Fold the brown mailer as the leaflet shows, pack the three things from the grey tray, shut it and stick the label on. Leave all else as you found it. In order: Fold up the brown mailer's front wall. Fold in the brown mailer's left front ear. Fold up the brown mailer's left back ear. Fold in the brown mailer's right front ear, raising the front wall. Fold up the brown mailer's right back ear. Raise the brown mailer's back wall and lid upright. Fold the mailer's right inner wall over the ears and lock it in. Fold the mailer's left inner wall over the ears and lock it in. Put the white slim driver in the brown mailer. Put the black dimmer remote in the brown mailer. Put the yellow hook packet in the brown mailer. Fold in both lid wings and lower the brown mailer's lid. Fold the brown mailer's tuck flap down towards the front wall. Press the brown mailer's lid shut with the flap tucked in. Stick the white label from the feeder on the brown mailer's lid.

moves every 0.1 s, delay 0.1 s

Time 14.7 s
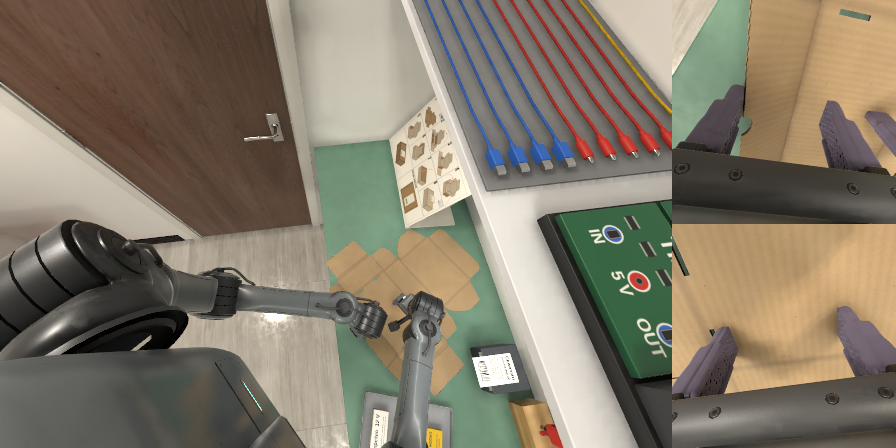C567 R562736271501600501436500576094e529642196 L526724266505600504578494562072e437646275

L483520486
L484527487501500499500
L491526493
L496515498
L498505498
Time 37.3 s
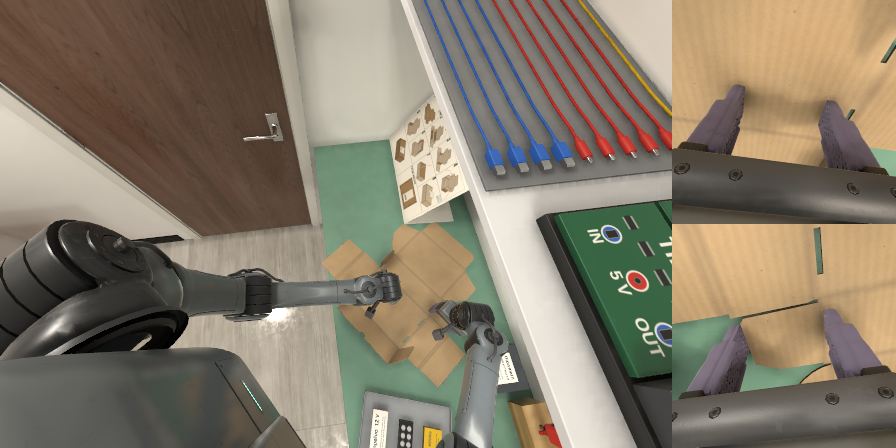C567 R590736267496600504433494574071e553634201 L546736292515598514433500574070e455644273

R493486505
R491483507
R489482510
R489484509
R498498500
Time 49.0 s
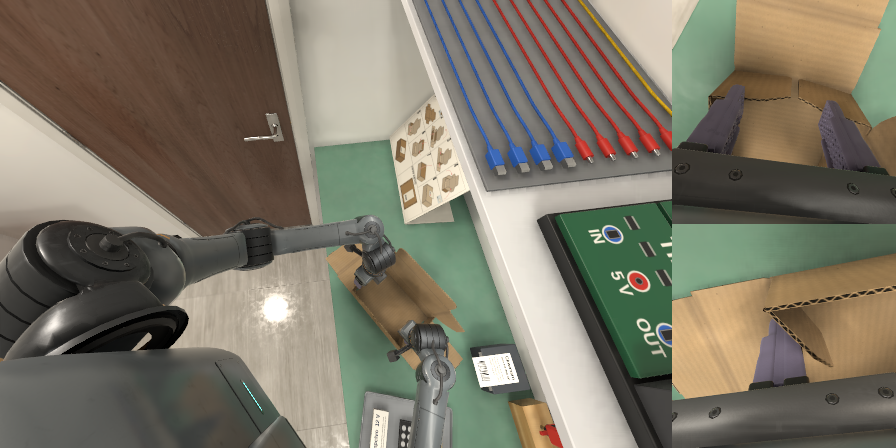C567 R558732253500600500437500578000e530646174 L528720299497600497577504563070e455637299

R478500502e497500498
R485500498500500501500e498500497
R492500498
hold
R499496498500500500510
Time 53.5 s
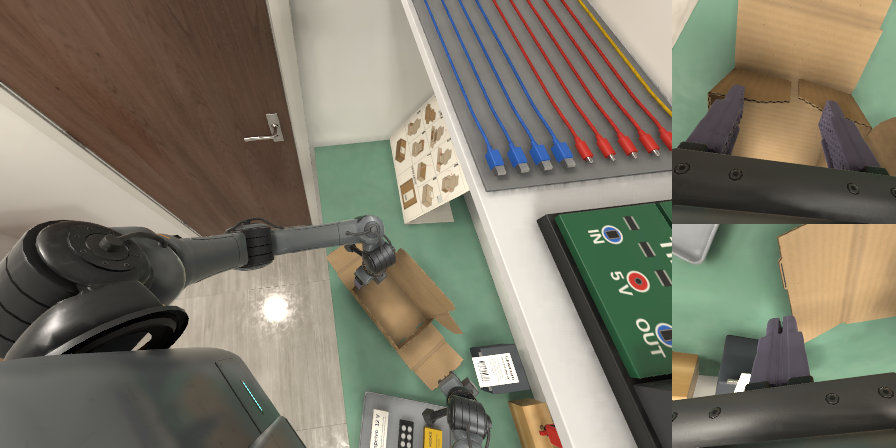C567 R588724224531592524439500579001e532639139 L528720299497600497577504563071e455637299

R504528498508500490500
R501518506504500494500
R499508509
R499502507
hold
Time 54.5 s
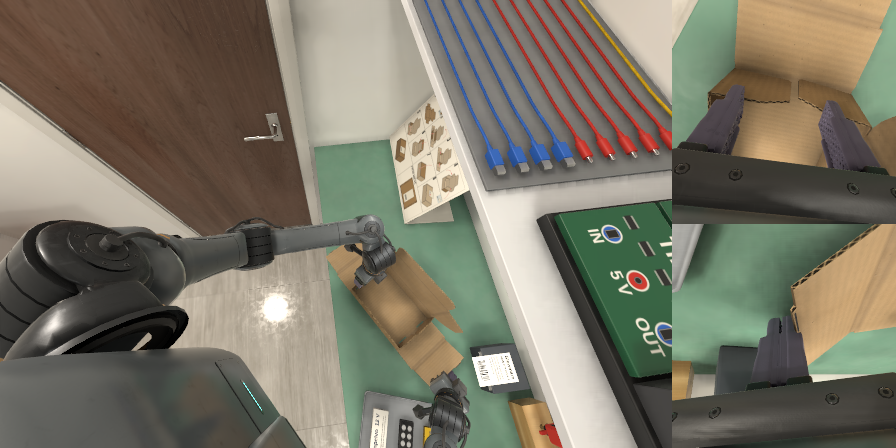C567 R589732226543585532439500580001e532639139 L528720300497600497577504564071e455637299

R491472516
R488464520500500500527
R486462521
R483464524500500500518
R478471529
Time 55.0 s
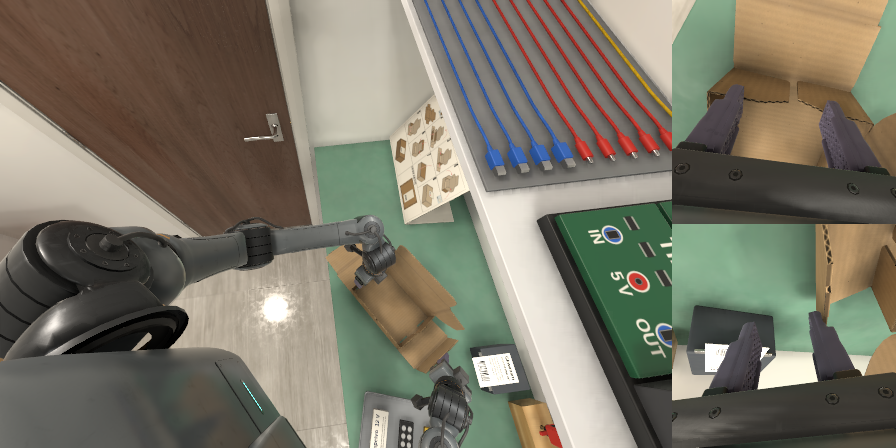C567 R584714236542585532439500579052e531638138 L529720300498600498577503564072e455637299

R474479534501500501511e505507520
R471492537503498503500
R471503537506495505493
R478512529511492508500
R485517518514489511500e486502499
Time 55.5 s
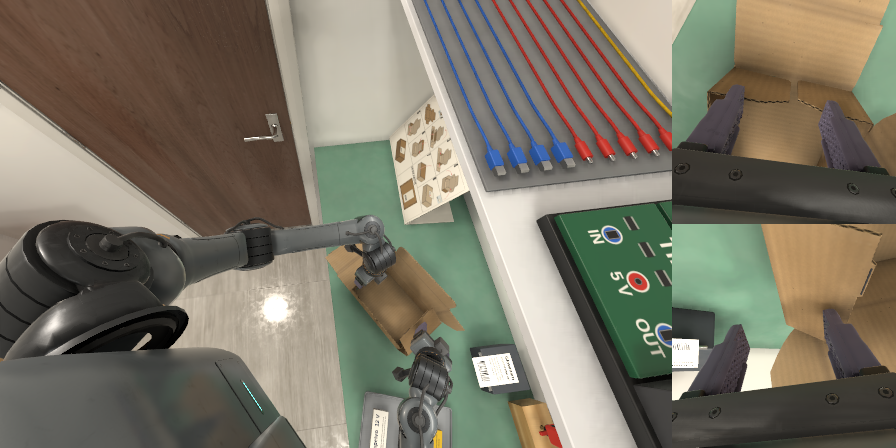C567 R571707253537585538436494577070e530642147 L529720300497600497577504564071e455637299

R488519512515488512500e501499497
R487519510513490511500
R488520509508493507490
R491521506501497502500
R496521502496502498489
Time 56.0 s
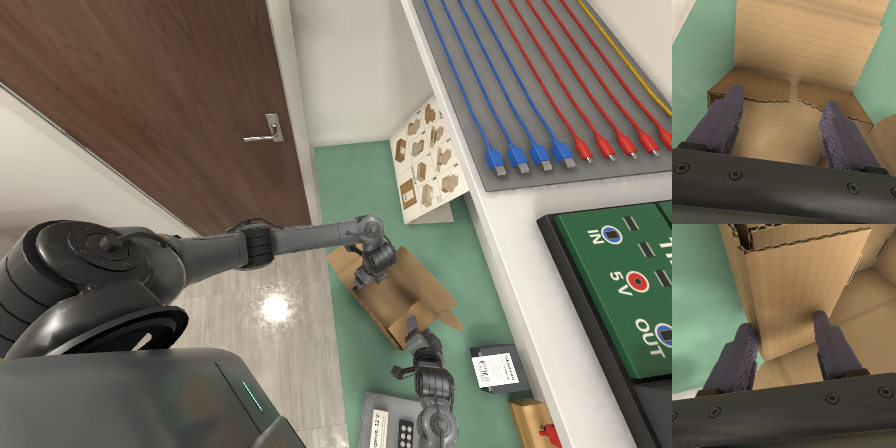C567 R565718263514577562428465560053e527643149 L529720300497600497577504563071e455637299

R499520499493505495500
R496519499492506494485
R498518497491506494500
R496517499492506495490
R498516497492506496490 L495506498500502500500
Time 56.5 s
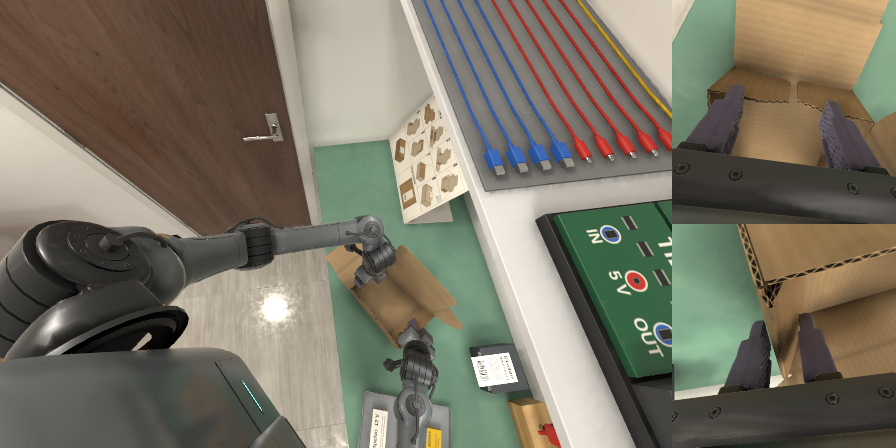C567 R566725261528582550431481570028e525644155 L529720300497600498577504563071e455637299

R498513496492506496490 L495503498501504499500
R499513494492506496490 L495502499501503499500
R499512494492505496500
R499512494494504497500
R499512494497502499494
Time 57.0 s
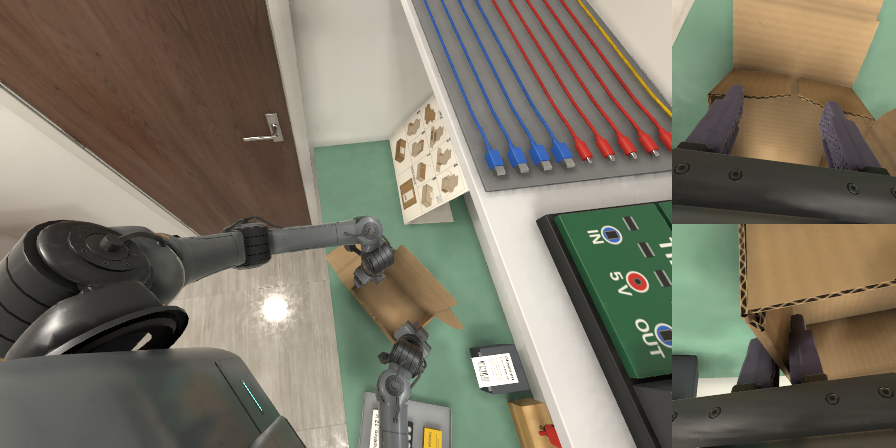C567 R567728260541584534439498579015e524646162 L528719300499600499579502561071e454637300

R499515495
R499519495
R498521494
R497521493
R495519493
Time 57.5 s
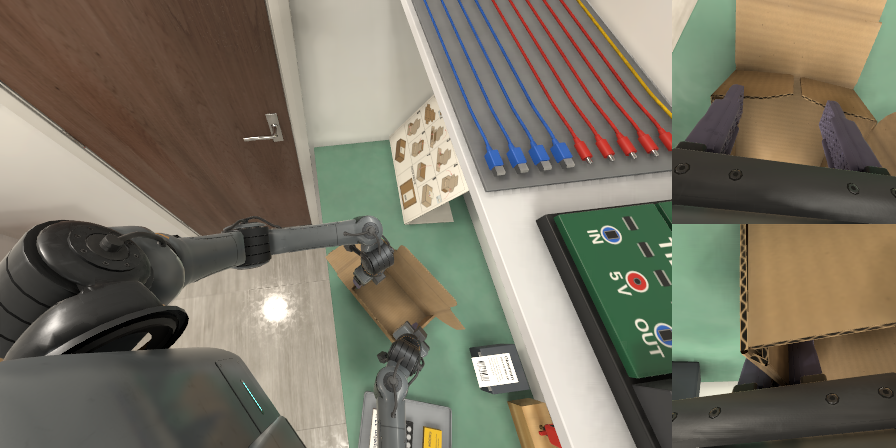C567 R568732260542584533439499579013e524646164 L528720300498600498580502560072e454637300

R493520492
R493520492
hold
L497502498
hold
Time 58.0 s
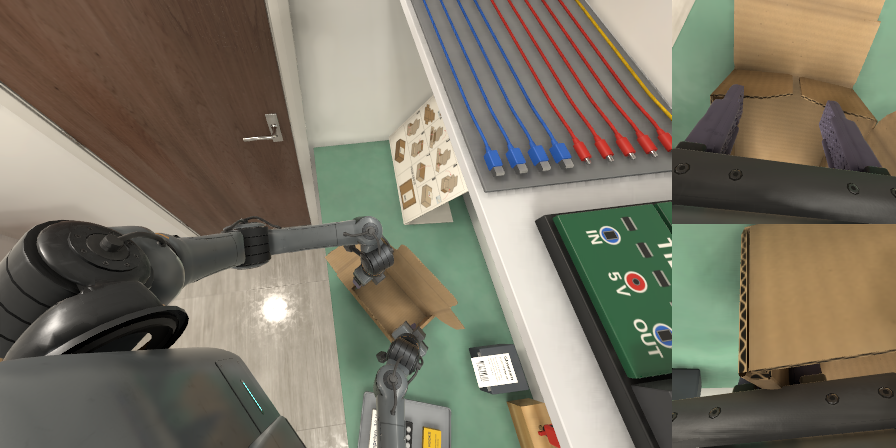C567 R567734259541586531439500580013e524646165 L528720300498600499580502560072e453637300

hold
R497513496501499498500 L501494503501499499500
R499510499501498498500 L502487509501496498500
R500510500 L493488519502483497500
L481495526502469496500
L475500528502464495500
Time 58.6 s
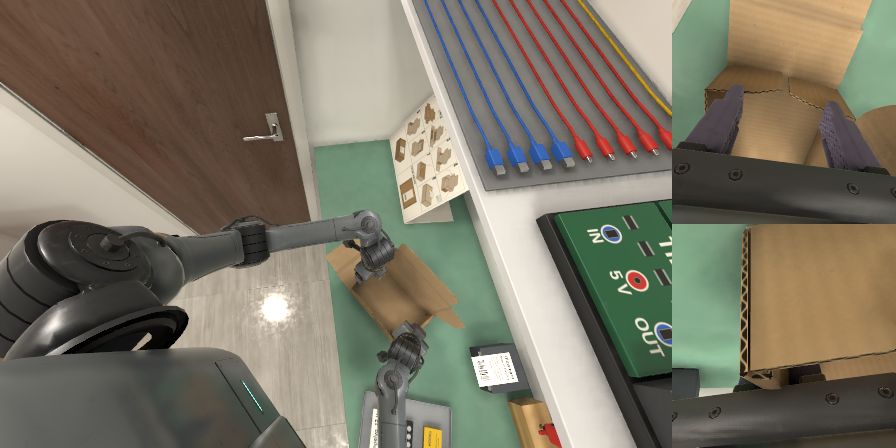C567 R567734259541586532439500579013e524646166 L528715304502600501572498570072e451637301

L477500527501463495500
L481501523499463497500
L484504521497463499500
L487510519495463501500
L488516519494463501500
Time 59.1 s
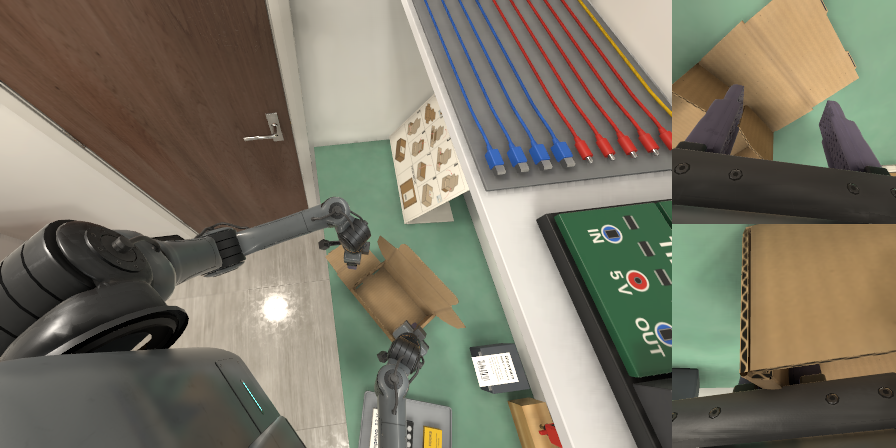C567 R567734259541586532439500579013e524646166 L517716318506600503508497600072e437640296

L490520517494464501500
L490523515494465501500
L494529510496472501500
L496534506497481501500
L498526503499491500500
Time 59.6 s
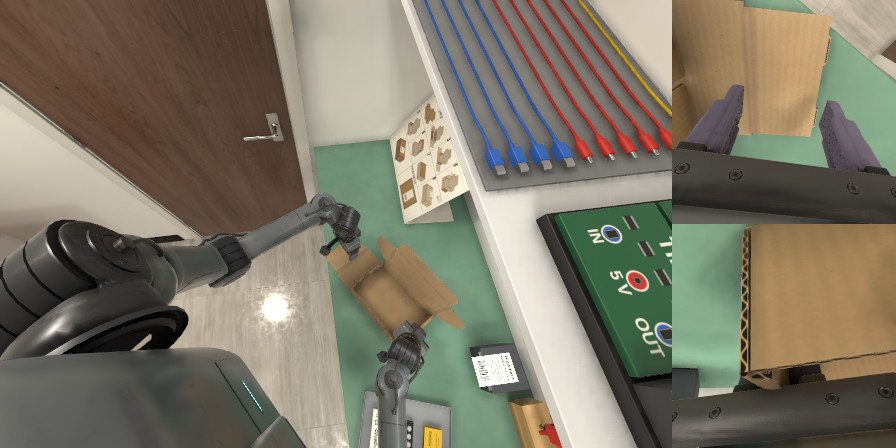C567 R567734259541586532439500579013e524646166 L512728326505600494445507583072e441641293

L499515502
hold
L499501501
L499501500500500500500
hold
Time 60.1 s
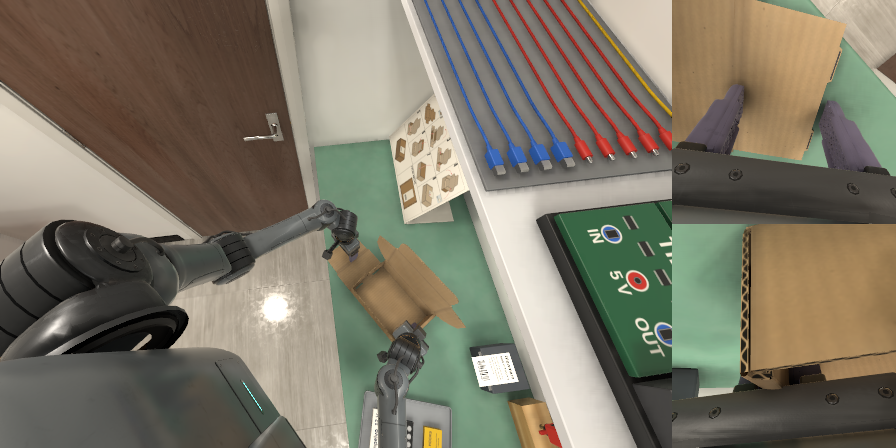C567 R567734259541586532438500579013e524646166 L512736327505600494439508579072e443641294

hold
L500502498
L501502496
L503502494
L504502492499500499497
L503501493
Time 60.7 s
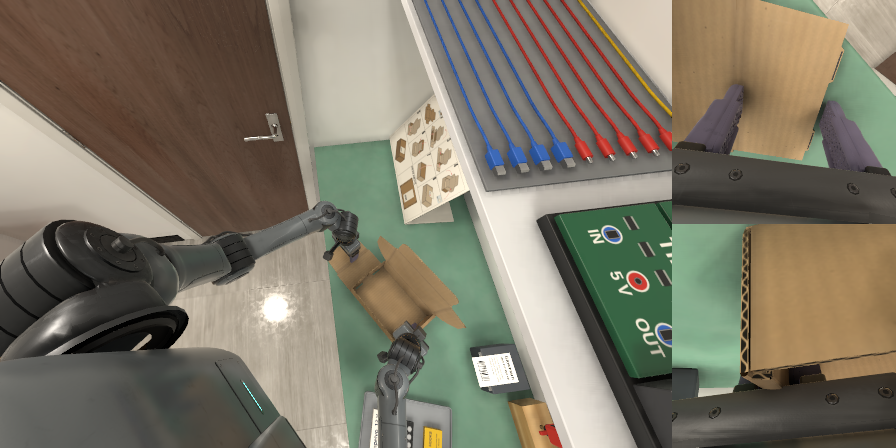C567 R567734259541586532438500579013e524646165 L512736327504600495438507578072e443641293

L501499495
L501495495
L502491495
L503487494
L505482492
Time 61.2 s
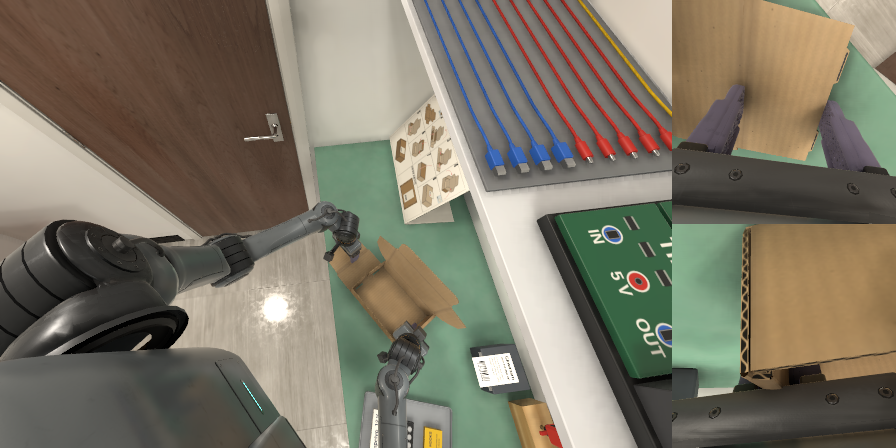C567 R567734259540586532438500579013e524646165 L513734326505600495438507578071e442641292

L508480488
L510480485
L512483483
L513486482
L513490482
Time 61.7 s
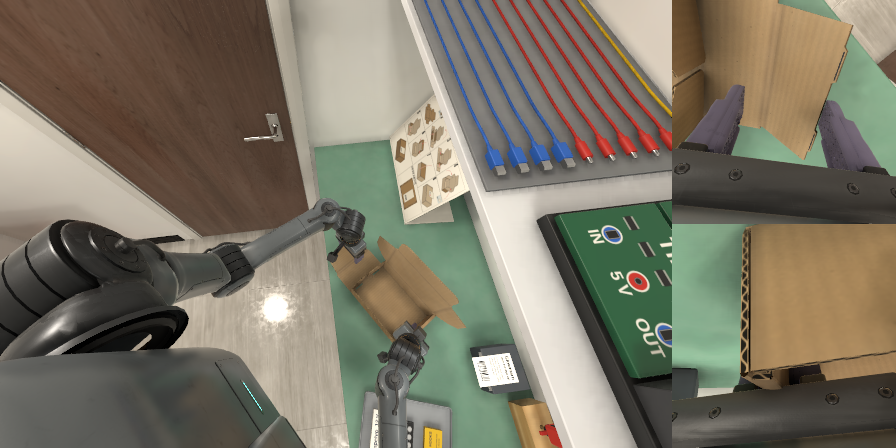C567 R567734259540586532438500579013e524646165 L516723321504600495438507578070e443643287

L509494486500501499480
L496495502506500496500
L482496518512500493461
L475497524513500492500
L477498523510500491460
